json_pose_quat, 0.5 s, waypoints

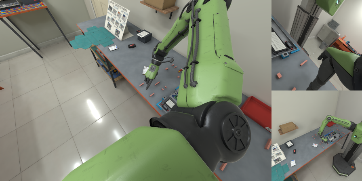R 382 -334 78, -3 5 -100, -43 90 6, 70, tips 15 -12 123, 15 102 125, 6 43 75, -10 40 66. Base. Camera 105 -37 624, 44 -27 -86, -53 -85 0
{"arm": {"position": [0.382, -0.334, 0.078], "rotation": [0.007, 0.219, -0.975, -0.027], "gripper": 0.070, "thumb": [0.015, -0.012, 0.123], "index": [0.015, 0.102, 0.125], "middle": [0.006, 0.043, 0.075], "ring": [-0.010, 0.040, 0.066]}, "base": [0.000, 0.000, 0.000]}

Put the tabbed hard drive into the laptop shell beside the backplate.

{"arm": {"position": [0.383, -0.334, 0.077], "rotation": [0.006, 0.219, -0.975, -0.027], "thumb": [0.015, -0.011, 0.123], "index": [0.015, 0.106, 0.123], "middle": [0.006, 0.044, 0.075], "ring": [-0.009, 0.040, 0.066]}, "base": [0.069, 0.001, 0.032]}
